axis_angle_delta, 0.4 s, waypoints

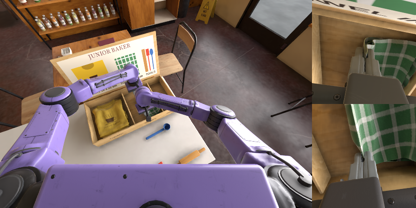R 441 64 50, 6 3 -100, 45 -90 0, 4. L 582 134 50, 0 0 -100, 44 -90 0, 6. Base. Head 0 60. Camera 117 0 730, 50 0 -87, 0 -100 0

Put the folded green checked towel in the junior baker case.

right position: -0.4 0.7 -0.7; rotation: 0.16 0.19 0.97 0.1; gripper: 0.0
left position: -0.3 0.8 -0.7; rotation: 0.94 -0.20 0.27 0.4; gripper: 0.0
base: 0.0 0.0 0.0
head: 0.0 -0.2
